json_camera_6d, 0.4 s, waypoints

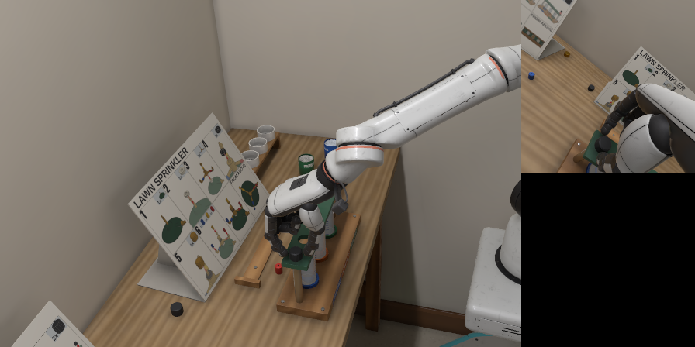R 73 160 1277, 9 81 57, -95 -10 30, 16, tips 15 40 176, 28 91 178, 10 63 99, -14 59 88, -31 57 79. Base. Camera 1046, -9 -82 -57
{"arm": {"position": [0.073, 0.160, 1.277], "rotation": [-0.301, 0.571, -0.764, -0.949, -0.102, 0.298], "gripper": 0.016, "thumb": [0.015, 0.040, 0.176], "index": [0.028, 0.091, 0.178], "middle": [0.010, 0.063, 0.099], "ring": [-0.014, 0.059, 0.088], "little": [-0.031, 0.057, 0.079]}, "base": [0.000, 0.000, 0.000]}

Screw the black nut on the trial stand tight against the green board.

{"arm": {"position": [0.073, 0.160, 1.277], "rotation": [-0.306, 0.575, -0.759, -0.947, -0.102, 0.305], "gripper": 0.000, "thumb": [0.007, 0.056, 0.175], "index": [0.037, 0.076, 0.176], "middle": [0.010, 0.063, 0.097], "ring": [-0.014, 0.059, 0.087], "little": [-0.031, 0.057, 0.078]}, "base": [0.000, 0.000, 0.000]}
